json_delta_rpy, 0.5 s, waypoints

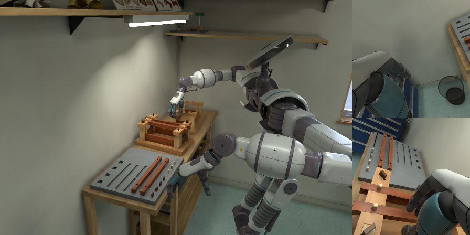R 510 -445 222, -4 2 -100, 71 70 -1, 28, tips 22 34 153, 30 81 154, 6 83 154. L 479 496 266, 0 0 -100, -100 0 0, 119, tips 22 14 152, 30 -130 154, 6 -130 154. Base. Camera 563 1358 920, -2 -93 -37, -100 2 2

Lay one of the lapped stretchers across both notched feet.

{"right": {"position": {"x": 50.8, "y": 196.0, "z": 0.8}, "rotation": {"roll": -0.2, "pitch": -1.5, "yaw": -25.8}, "grip": 0.26, "thumb": {"thumb_x": -0.5, "thumb_y": -1.2, "thumb_z": 0.5}, "index": {"index_x": 0.3, "index_y": 2.8, "index_z": 0.6}, "middle": {"middle_x": 0.0, "middle_y": 0.8, "middle_z": 0.8}}, "left": {"position": {"x": 0.1, "y": 0.0, "z": 0.0}}}
